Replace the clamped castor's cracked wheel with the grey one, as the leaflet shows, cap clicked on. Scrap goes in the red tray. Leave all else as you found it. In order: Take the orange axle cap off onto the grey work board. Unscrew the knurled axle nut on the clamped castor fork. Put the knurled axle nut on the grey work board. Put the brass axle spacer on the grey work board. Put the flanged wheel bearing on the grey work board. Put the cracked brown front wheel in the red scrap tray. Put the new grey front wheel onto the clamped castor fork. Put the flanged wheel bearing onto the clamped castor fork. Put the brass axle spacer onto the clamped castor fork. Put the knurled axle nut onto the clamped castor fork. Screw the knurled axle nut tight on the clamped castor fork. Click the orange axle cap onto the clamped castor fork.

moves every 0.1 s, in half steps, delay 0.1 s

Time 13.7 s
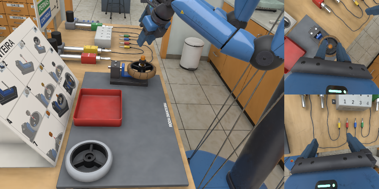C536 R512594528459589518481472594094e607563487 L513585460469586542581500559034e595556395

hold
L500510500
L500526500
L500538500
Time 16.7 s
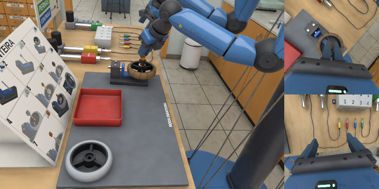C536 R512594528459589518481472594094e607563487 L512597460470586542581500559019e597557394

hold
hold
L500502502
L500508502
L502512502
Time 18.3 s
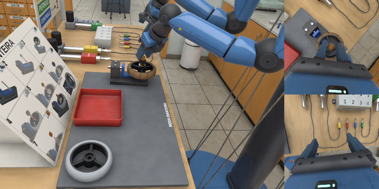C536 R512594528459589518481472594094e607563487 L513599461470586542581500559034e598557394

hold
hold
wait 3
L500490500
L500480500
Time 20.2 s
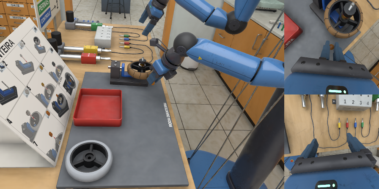C536 R512594528459589518481472594094e607563487 L523617438467586539576499565016e615563381

L502546498500498500500
L502526498500498500517
L500510500
hold
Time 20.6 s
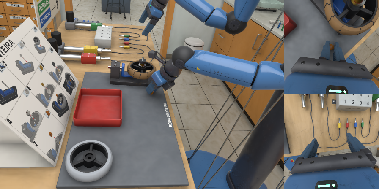C536 R512594528459589518481472594094e607563487 L524626438466586538574500567016e615563381

hold
L500500500
L500500500
hold
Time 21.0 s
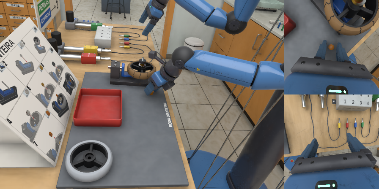C536 R512594528459589518481472594094e607563487 L523626438466586538574500567033e615563381

hold
L500484500
L500468500498506502500
L502470500486532511500
L502476500472562522500
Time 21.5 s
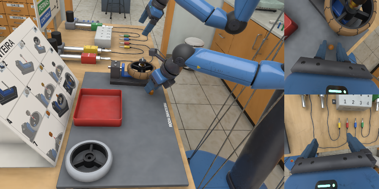C536 R512594528459589518481472594094e607563487 L523622438466586538576501565033e615563381

L500476500465578528500
L500478500465582528500
L498476502465582526500
L500476502465584526500
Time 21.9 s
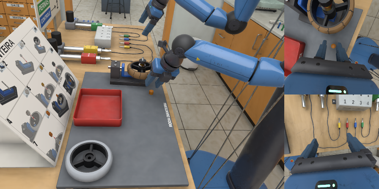C536 R512594528459589518481472594094e607563487 L524617438469588535595528514033e613563382

L500478502466584524500
L499478504468584523500
L497478505470586523500
L499478504470586521500
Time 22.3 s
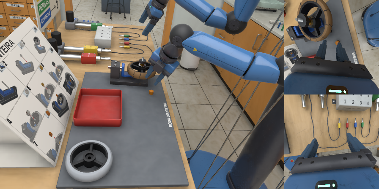C536 R512594528459589518481472594094e607563487 L523612439473591530576540448033e610562384

L497478507470586521500
L498480509471588518500
L496480509471588518500
L494480510473588518500
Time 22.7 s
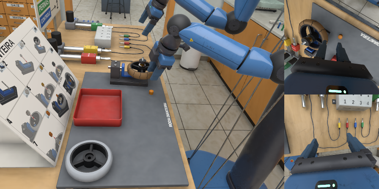C536 R512594528459589518481472594094e607563487 L523608440477594526519530407033e606561387

L496482511475588516500
L496482511474590514508
L495482513476590513500
L493484516478590513500
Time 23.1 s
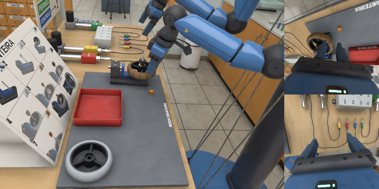C536 R512594528459589518481472594094e607563487 L522604442481596521452510413033e601559390

L493486516478590513500
L491486514480590510500
L491488516479592509500
L492490518481592508500
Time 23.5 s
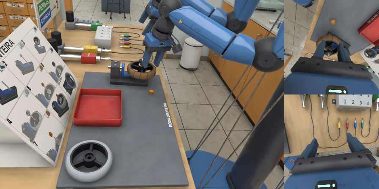C536 R512594528459589518481472594094e607563487 L520600446486598516407493463041e596556395

L494490518483592508500
L492490518483592508500
L492492518485592505500
L492494518484592503500
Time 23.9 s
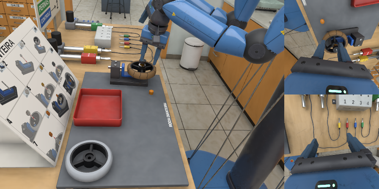C536 R512594528459589518481472594094e607563487 L518598450490599511407487533041e590553399

L492494518486594503500
L492494520488594503500
L490496519490592500500
L490496519490592500500
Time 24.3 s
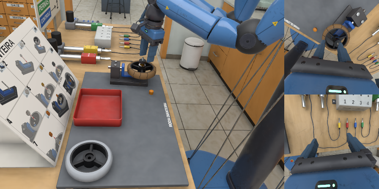C536 R512594528459589518481472594094e607563487 L516597454494600507452492587041e585548405

L492496518492592500500
L492498518491590498500
L493498516493572497500
L496498511497550497500
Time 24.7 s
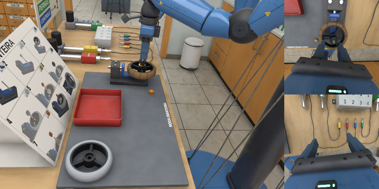C536 R512594528459589518481472594094e607563487 L514597458499600502519499598041e579543410

L499500504498528498500
hold
L500500500
hold
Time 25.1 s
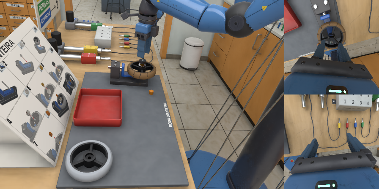C536 R512594528459589518481472594094e607563487 L514597460500600499543500590041e578540412

L500500500
L500512500
L500526500
L502532500
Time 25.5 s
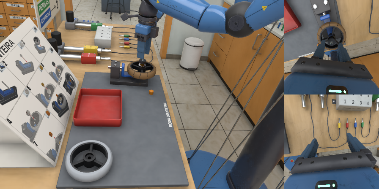C536 R512594528459589518481472594094e607563487 L513599460500600499543500590041e578540412

L502532500502500500500
L500526500
L500518498
hold
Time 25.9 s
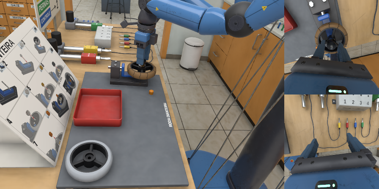C536 R512594528459589518481472594094e607563487 L513605460500600500543500590041e577540412

L500502500
L500500500500500500460
L500500500500500500460
L500498500500500500460
hold
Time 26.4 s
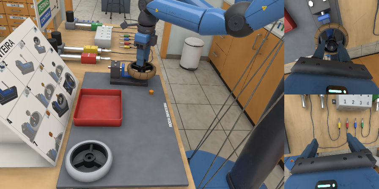C536 R512594528459589518481472594094e607563487 L513606459500600500543500590034e577540412

L500500500500500502472
hold
L500500500500500500500
hold
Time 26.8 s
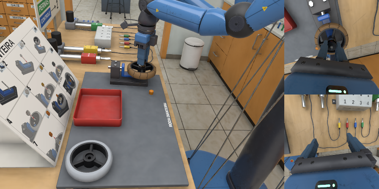C536 R512594528459589518481472594094e607563487 L513606460500600501542500591027e578541412

hold
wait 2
L500500500500452500500
L500500500500402500500
L500498500500384500500
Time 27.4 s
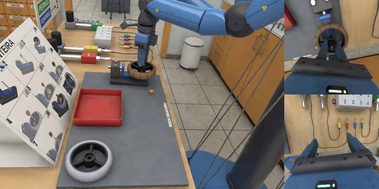C536 R512594528459589518481472594094e607563487 L513606460500600500528500596027e577540412

L502498500500382500500
L502498500500380500500
L500498500500382500500
L500498500500382500500
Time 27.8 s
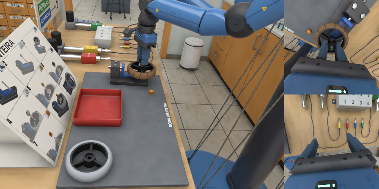C536 R512594528459589518481472594094e607563487 L513606459500600500443500582027e578541412

L500498500500382500500
L500498500500382500500
L500500500500384500500
L500500500500384500500
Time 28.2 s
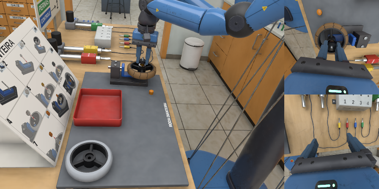C536 R512594528459589518481472594094e607563487 L514606459500600500400500507027e578540412

L500500500500382500500
L500500500500382500500
L500498500500382500500
L500498500500382500500
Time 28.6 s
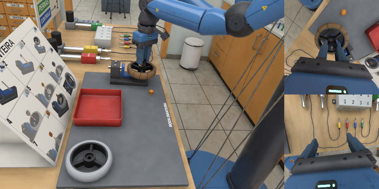C536 R512594528459589518481472594094e607563487 L514606459500600500432500427027e577540412

L500498500500382500500
L500498500500382500500
L498498500500382500500
L500498500500382500500
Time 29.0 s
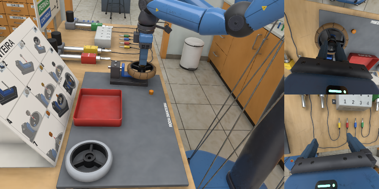C536 R512594528459589518481472594094e607563487 L514606459500600500515500401027e577540412

L500498500500384500500
L500498500500384500500
L500498498500382500500
L500498498500382500500
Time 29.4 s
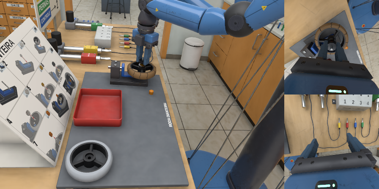C536 R512594528459589518481472594094e607563487 L514606460501600500586500450027e577540412

L500498498500382500500
L500498498500382500500
L500498498500390500511
L500498500500432500500
